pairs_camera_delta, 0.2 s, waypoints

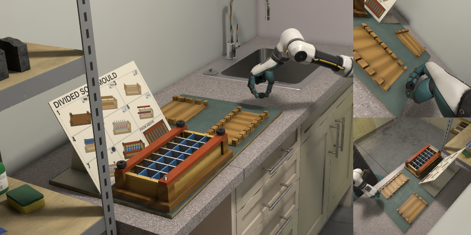R 306 -87 2041, 5 92 39, -95 -7 29, 18, tips 14 28 124, 24 60 125, 6 62 125, -10 41 58, -22 40 52. Base. Camera 815, -6 -92 -39

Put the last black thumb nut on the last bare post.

position x=-22 y=-17 z=-38 rotation rx=-0.6 ry=-8.1 rz=-3.4 grip=-15 thumb thumb_x=+3 thumb_y=+14 thumb_z=-4 index index_x=-1 index_y=-7 index_z=-2 middle middle_x=+0 middle_y=-5 middle_z=-2 ring ring_x=+0 ring_y=+1 ring_z=-1 little little_x=+0 little_y=+0 little_z=+0 | base forward=+0 left=+0 turn_left=+0.0
